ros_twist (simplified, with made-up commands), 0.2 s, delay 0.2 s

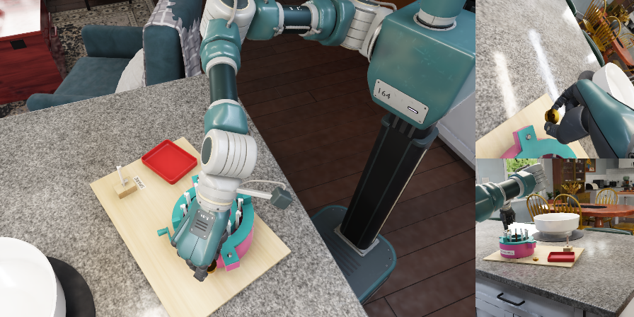R 656 31 118, -3 -6 -100, 91 40 -5, 11, tips 15 29 124, 15 66 125, 7 45 62, -10 42 56, -22 42 51. Base. Camera 785 282 721, -41 -52 -75, -78 62 -1

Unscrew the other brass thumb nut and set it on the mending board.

twist: {linear: {x: 0.085, y: 0.005, z: -0.117}, angular: {x: -0.01, y: 0.01, z: -0.38}}
gripper: {position: 0.000}
thumb: {thumb_x: 0.000, thumb_y: 0.000, thumb_z: 0.000}
index: {index_x: 0.000, index_y: 0.000, index_z: 0.000}
middle: {middle_x: 0.000, middle_y: 0.000, middle_z: 0.000}
ring: {ring_x: 0.000, ring_y: 0.000, ring_z: 0.000}
little: {little_x: 0.000, little_y: 0.000, little_z: 0.000}
cmd_vel: {linear: {x: 0.000, y: 0.000}, angular: {z: 0.00}}
